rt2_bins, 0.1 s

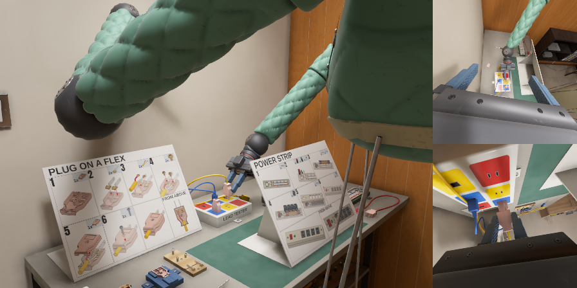R 582 -429 108, 16 77 -61, -97 23 4, 28. L 729 -334 528, -39 -68 -62, -88 48 2, 110. Base. Camera 74 627 517, 46 -86 -21, -88 -47 0

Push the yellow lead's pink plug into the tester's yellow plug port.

0 128 127 124 129 128 129 253 128 128 128 128 128 128 0 128 128 128
